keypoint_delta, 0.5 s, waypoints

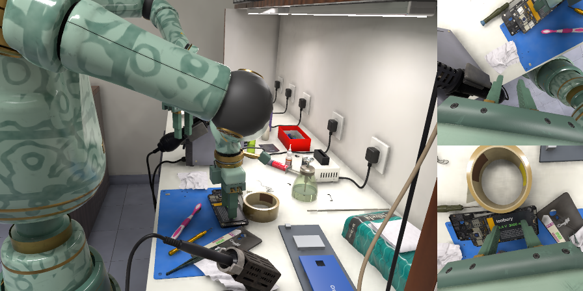R 37 448 723, 4 100 1, 26 0 -97, 46. L -92 312 887, 0 100 1, -61 0 -80, 30. Base. Camera 1234, 1 37 93, 100 -2 0

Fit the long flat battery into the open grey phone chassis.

R512466486493500501508500497 L501500501500501499500501499 B500500500
